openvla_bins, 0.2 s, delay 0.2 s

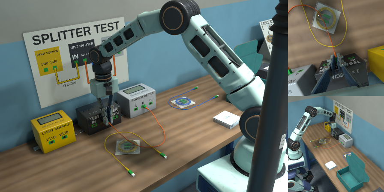R -150 97 1081, 3 90 44, -81 29 -52, 8. Base. Camera 617, -4 -89 -45

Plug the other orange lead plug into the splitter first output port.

128 128 128 128 129 126 52 128 128 128
